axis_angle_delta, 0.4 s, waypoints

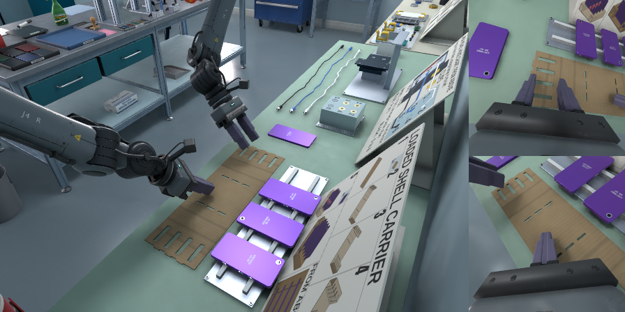R 351 -34 28, 36 61 -71, 86 -50 0, 0. L 351 165 49, 71 -8 -70, -1 -99 11, 44. Base. Camera 732 -474 586, -44 65 -62, 84 54 -3

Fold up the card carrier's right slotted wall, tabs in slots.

right position: 0.0 -0.4 -1.0
left position: 0.1 0.1 -2.2; rotation: 0.98 -0.09 0.16 2.9; gripper: 8.0
base: 0.0 0.0 0.0
